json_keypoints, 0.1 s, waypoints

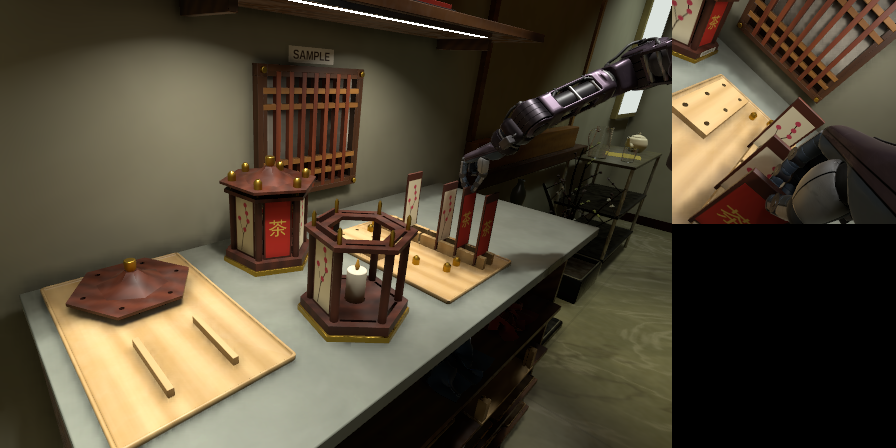R 404 -354 190, 0 0 -100, 95 -31 0, 0, tips 13 34 104, 20 47 105, 5 47 105, -8 34 52, -18 33 47. Base. Camera 264 618 446, 42 -82 -37, -88 -48 6
{"arm": {"points": [404.0, -354.2, 310.2, 394.2, -351.1, 190.3, 413.6, -357.4, 190.2], "thumb": [12.6, 33.6, 104.0], "index": [19.8, 46.6, 105.0], "middle": [4.6, 46.7, 105.0], "ring": [-8.2, 33.7, 51.9], "little": [-17.9, 33.3, 46.8]}, "base": [0.0, 0.0, 0.000]}

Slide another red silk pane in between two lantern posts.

{"arm": {"points": [404.6, -354.0, 336.2, 394.8, -351.4, 216.2, 413.9, -357.4, 216.2], "thumb": [14.6, 46.3, 99.2], "index": [18.7, 40.7, 102.8], "middle": [4.9, 41.3, 102.6], "ring": [-8.2, 33.6, 49.7], "little": [-16.8, 34.3, 45.1]}, "base": [0.0, 0.2, 0.000]}
